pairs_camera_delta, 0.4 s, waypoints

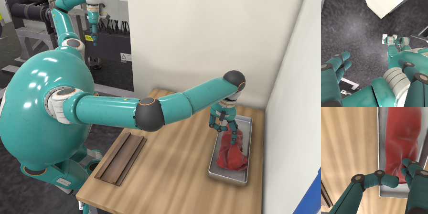R 210 100 911, -10 77 63, 94 29 -20, 25, tips 0 27 102, 12 69 147, -12 69 147. L -349 -359 1270, -10 81 57, 25 58 -78, 106, tips 0 62 145, 12 -61 146, -12 -61 146. Base. Camera 1583, 1 -80 -60

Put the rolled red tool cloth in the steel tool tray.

R: position x=-21 y=+10 z=+18 rotation rx=+0.1 ry=-0.1 rz=+0.2 grip=-1 thumb thumb_x=+0 thumb_y=-2 thumb_z=-4 index index_x=+0 index_y=-1 index_z=+1 middle middle_x=+0 middle_y=+0 middle_z=+0 | L: position x=+0 y=+0 z=+0 rotation rx=-0.2 ry=+0.5 rz=+0.1 grip=+1 thumb thumb_x=+0 thumb_y=+1 thumb_z=+0 index index_x=+0 index_y=+1 index_z=+0 middle middle_x=+0 middle_y=-1 middle_z=+1 | base forward=+0 left=+0 turn_left=+0.0
